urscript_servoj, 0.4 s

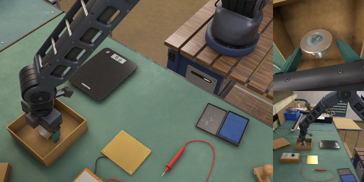R joints -2 45 -26 99 20 33 -35, 874 -328 842, 9 -15 -98, -4 99 -15, 86. Camera 1066 181 1600, -50 -39 -77, -62 78 0
servoj([-0.0299, 0.7872, -0.4482, 1.7213, 0.3527, 0.5830, -0.6123])
rq_move(56)

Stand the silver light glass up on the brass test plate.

servoj([-0.0388, 0.7968, -0.4624, 1.7223, 0.3794, 0.5783, -0.6337])
